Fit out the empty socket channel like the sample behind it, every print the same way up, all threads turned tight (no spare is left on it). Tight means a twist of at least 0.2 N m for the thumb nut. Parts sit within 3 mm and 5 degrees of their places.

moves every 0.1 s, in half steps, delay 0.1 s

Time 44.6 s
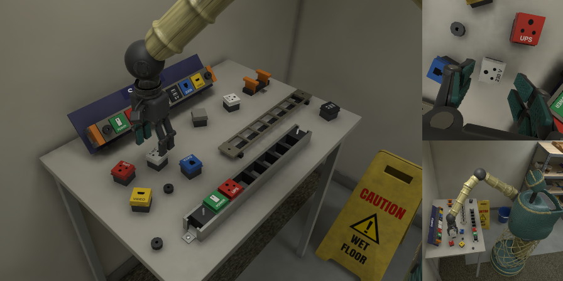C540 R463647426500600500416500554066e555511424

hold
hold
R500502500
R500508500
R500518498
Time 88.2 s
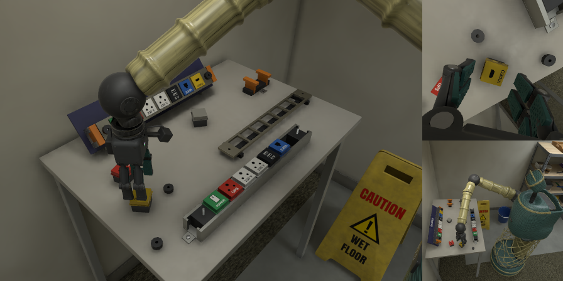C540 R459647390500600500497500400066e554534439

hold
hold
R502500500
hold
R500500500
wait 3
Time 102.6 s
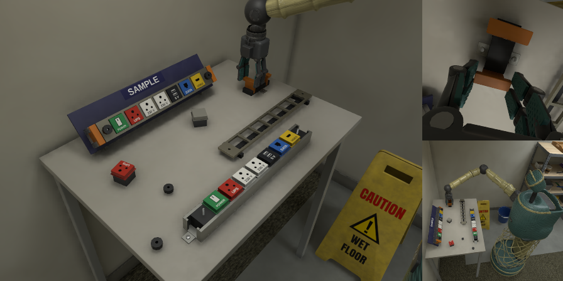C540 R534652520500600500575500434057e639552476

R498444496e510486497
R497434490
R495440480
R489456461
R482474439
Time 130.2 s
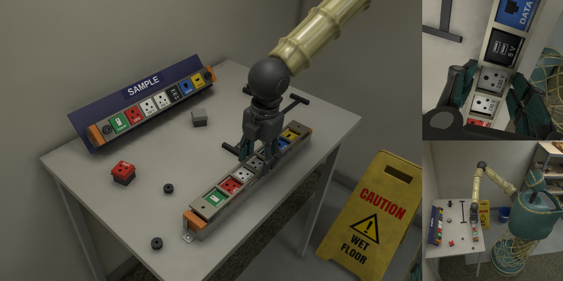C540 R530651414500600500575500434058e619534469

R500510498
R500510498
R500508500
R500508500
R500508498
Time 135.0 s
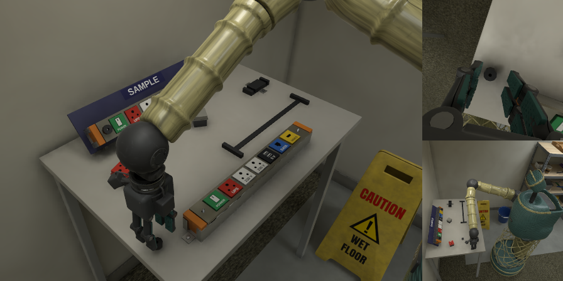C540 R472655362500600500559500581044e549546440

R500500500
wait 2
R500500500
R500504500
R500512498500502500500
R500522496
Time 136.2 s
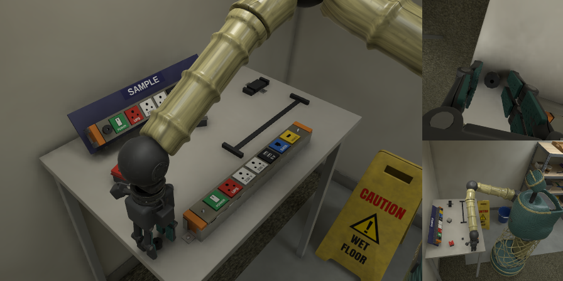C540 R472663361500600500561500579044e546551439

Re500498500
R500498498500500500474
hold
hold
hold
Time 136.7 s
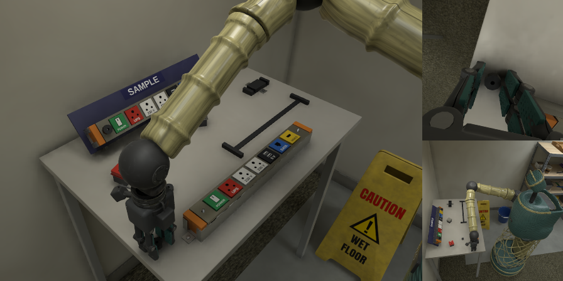C540 R472663361500600500561500579022e546551439

R500500500
hold
R500500500500500500494
hold
hold
hold
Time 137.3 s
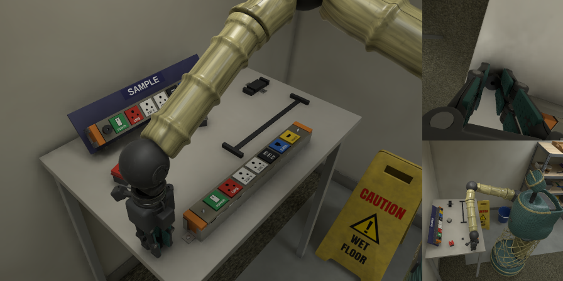C540 R472663361500600500561500579022e546551439

hold
R500492500
R500482500
R500460500
R502442500
R508432503500494500500e523468510
R518436507500486500500
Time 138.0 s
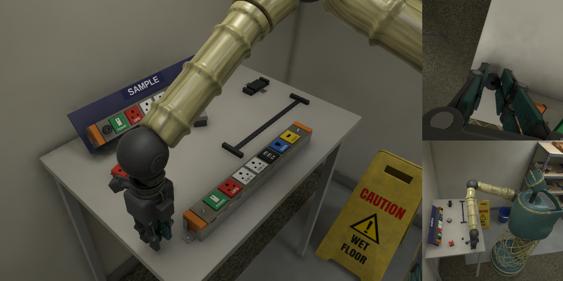C540 R472653362500600500561500579022e550544440

R537456520500474500500
R554476532500460500500
R572492539500446498500e563504552
R581498545500438498500e572510557
R579500545500442500500e575506553
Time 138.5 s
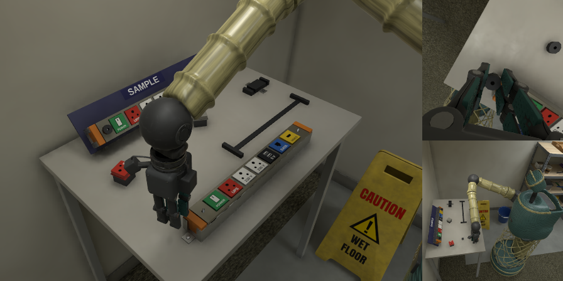C540 R486645369500600500529500596022e565541451

R568500536500450500500e563504542
R547502523500464498500
R527504514500478498500
R512504507500490498500
hold
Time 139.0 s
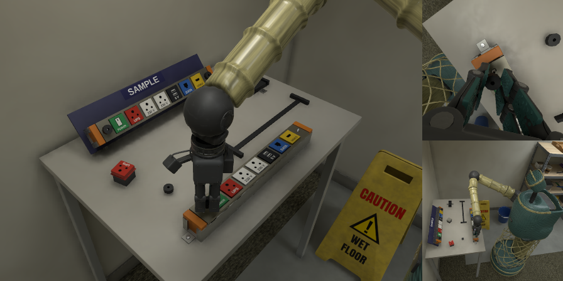C540 R499646376500600500494500600022e576542458

hold
hold
hold
R500502500
R496502498
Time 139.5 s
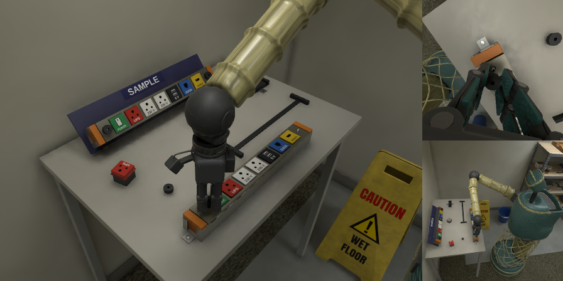C540 R499646377500600500494500600022e576542458

R490504497
R488504497
R490504497
R490502497
R492504497
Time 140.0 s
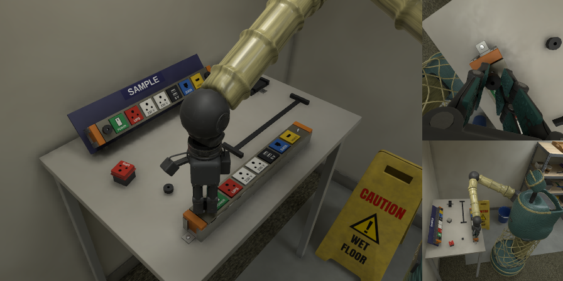C540 R497647376500600500494500600022e573542457

hold
R498506500
R500508500
R500510500
R500510500e500512504
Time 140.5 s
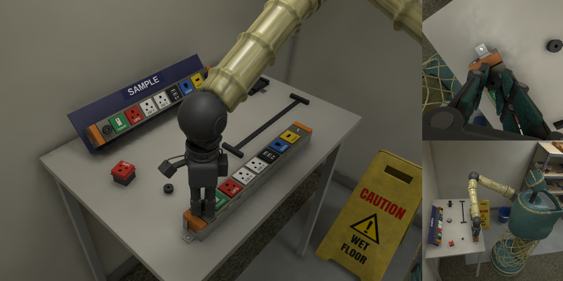C540 R496648376500600500494500600022e573543456

R500514500
R500500500
hold
hold
hold
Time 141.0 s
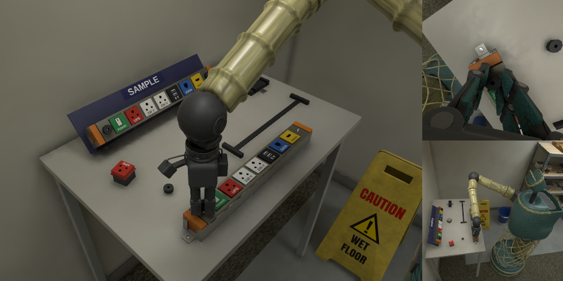C540 R496648376500600500494500600022e573543457

hold
hold
hold
R500502500
R500504500
R500506500
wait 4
R502506500
R502506498
R500506498
R498506498
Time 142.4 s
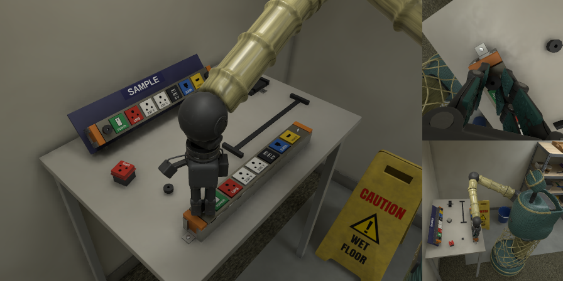C540 R496649376500600500494500600022e573543457

R500502500
R500502500
hold
R500504500
R500506500
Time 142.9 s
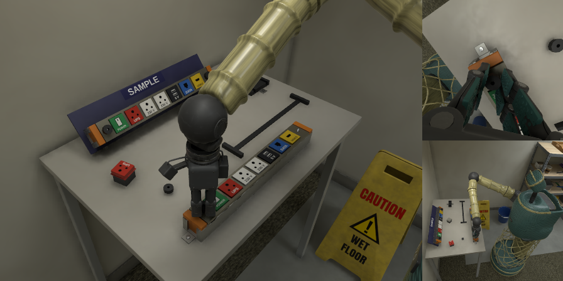C540 R496650376500600500494500600022e572544457

R500506500
hold
R500508500
hold
R500508500500500498500
R500506500
hold
hold
R500500500500500500500
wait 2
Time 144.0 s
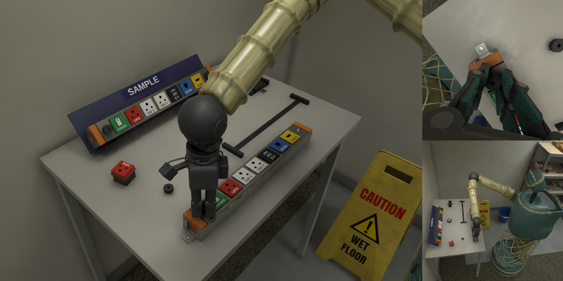C540 R497650376500600500494500600022e572544456

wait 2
R500500500500518500500
R500500500500540500500e500494498
R500500500500566500500e498492496
R500500500500588500500e497486492
R500500500502598498500e495484492
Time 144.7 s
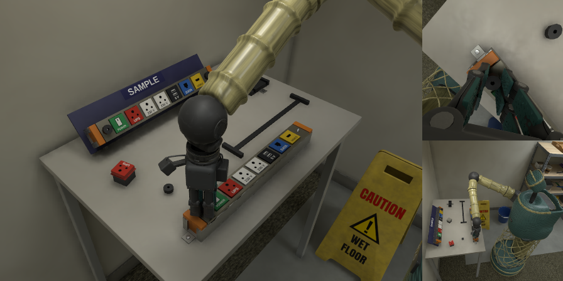C540 R497650376500600500530500595022e572541455

R500500500502602498500
R500500500502602498500e495480490
R500500500502604498500
R500500500502604498500e495478488
R500500498502606498500e495478488
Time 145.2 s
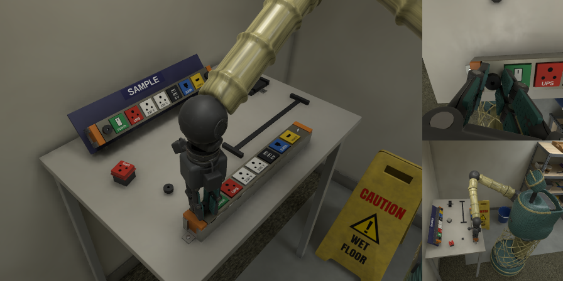C540 R497650376500600500595500530022e571536453

R500500498502606498500e493478486
R500500498502606496500
R500500498502606496500e489474481
R500500498502606496500
R500500498500606498500e495474484
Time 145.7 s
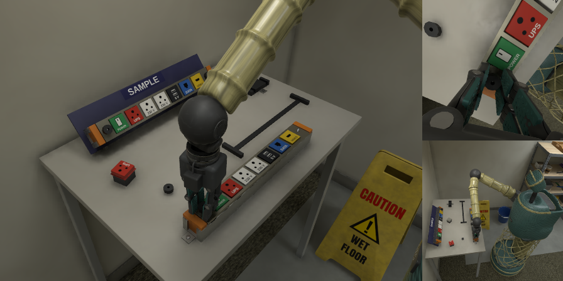C540 R497650376501600501577500437022e569529448

R500500498502606498500e495474484
R500500498502606498500
R500500498502606498500e493468480
R500500498502606498500
R500500498502596498500e492468475
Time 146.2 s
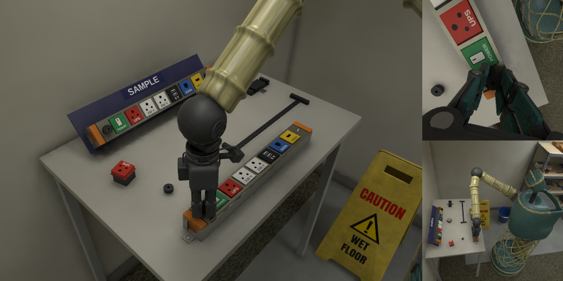C540 R496650376501600500489500401022e568521442

R500500498502570498500
R500500498502548498500
R500500498502538498500e495486488
R500500498502536498500
R500500498502534498500
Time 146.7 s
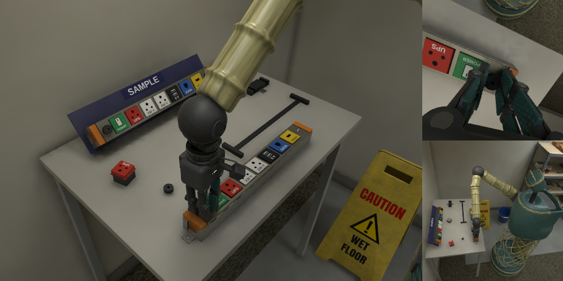C540 R496650376501600500438500422022e566516438

R500500498502536498500
R500500496502558498500e491478477
R500500496502588498500
R500500496502604498500e485458453
R500500496502610496500e483458447
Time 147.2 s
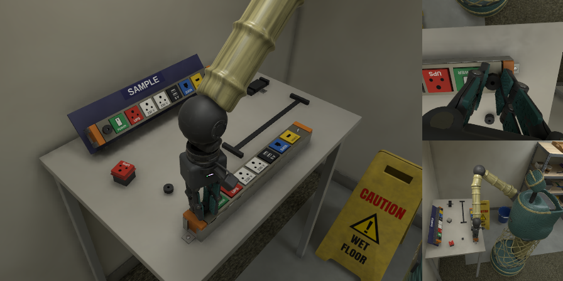C540 R497650376500600500405500469022e564508430

R500500496502596496500e485462449
R500500496502568498500
R500500496502538498500
R500500496500516498500
hold
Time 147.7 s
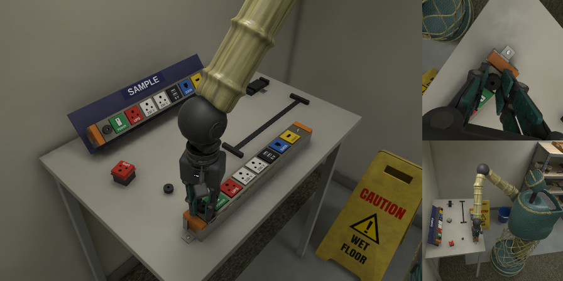C540 R496650376501600501406500533022e562501421

hold
R500500500
hold
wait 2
R500500498500482500511
R500500496498460500500e506520526
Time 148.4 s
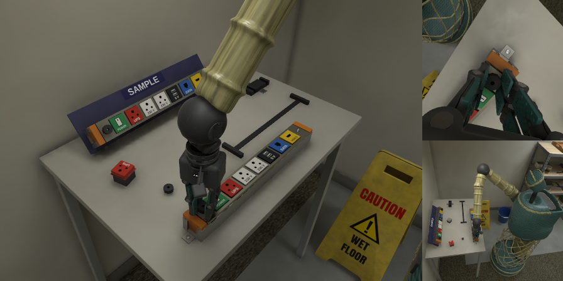C540 R496650376501600501405500532022e562501421

R500500496498428500500e511536549
R500500500498402500500
R500500502498392500500e514550557
R498500500498390500500e515550553
R498500500498390502500e513546547
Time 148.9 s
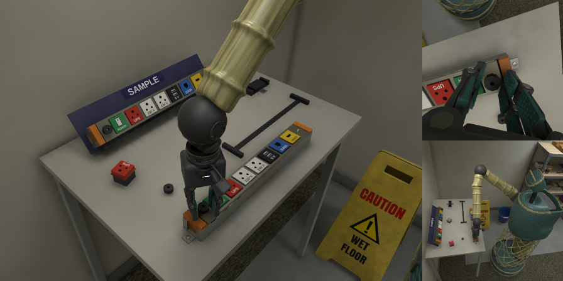C540 R496650376501600500411501455033e565513435

R500500498498392502500e511542541
R502500498500394502500e510540535
R500500500500394500500
R500500500500396500500e508536529
R500500500498396502500
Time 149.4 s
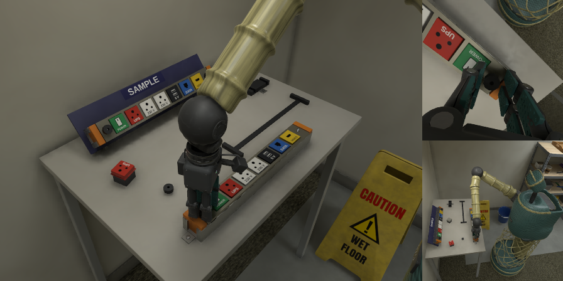C540 R496650376501600500490500400033e568523444

R500500500498396500500e508532525
R500500500500396500500
R500500498500396502500e505530518
R500500498500396502500
R500500500498396500500e505530518
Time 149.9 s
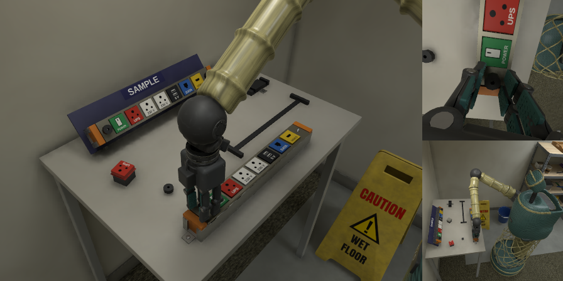C540 R496650376500600500577500436033e570531449

R500500500498396500500
R498500500498398500500e507526516
R500500500500396502500e505526514
R500500500500396502500
R500500500500396500500e503520510
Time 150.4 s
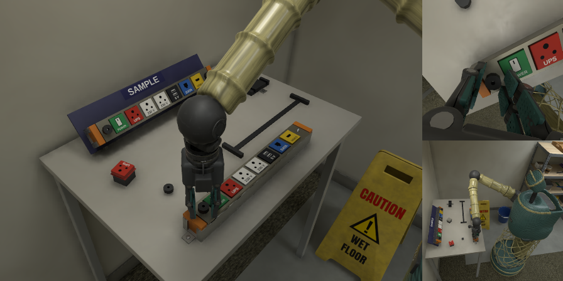C540 R496650376500600500593500537033e571537453

R500500500500396500500
R500500500498396500500e505522512
R500498500498396500500e505522512
R500500500498404500500
R500500498500428502500e504512506
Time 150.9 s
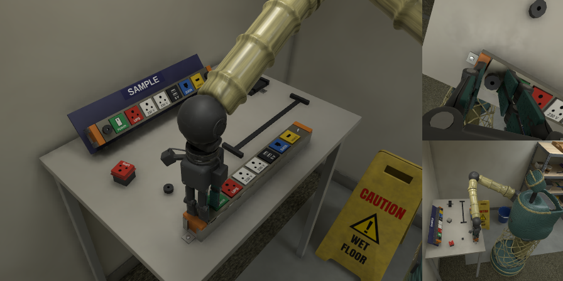C540 R496650376501600500532500595033e572543456

R500500498500460502485
R500500498500500500500
R500500500500538498500
R500500500500572498500e498490496
R500500500502594500500e498488494
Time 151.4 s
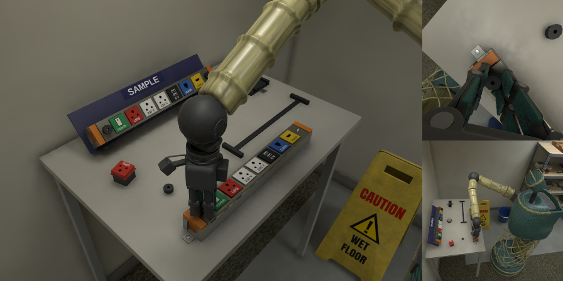C540 R496650376501600500526500596023e572542456

R500500500502602500493
R500500500502604500504e497478490
R500500498502602498500e495484492
R500500498502602498500
R500500498502604498500e491480485
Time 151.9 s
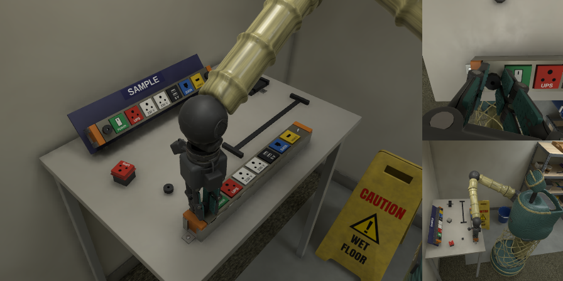C540 R497650376500600500594500535022e571537453

R500500498502604498500
R500500498502604498500e493476486
R500500498502604498500
R500500498500602498500e493476484
R500500498500602498500e493478484
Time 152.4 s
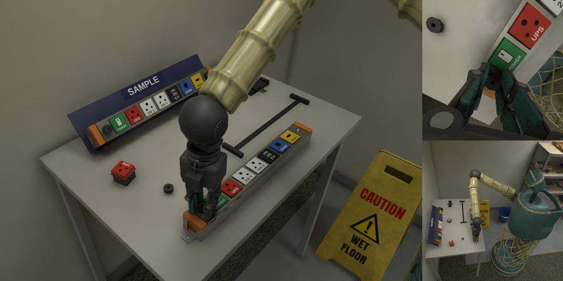C540 R497650376500600500582500442022e570530449

R500500498500604498500e491476481
R500500498500604498500e491474479
R500500498500604498500
R500500498500596498500e491472477
R500500498500572498500
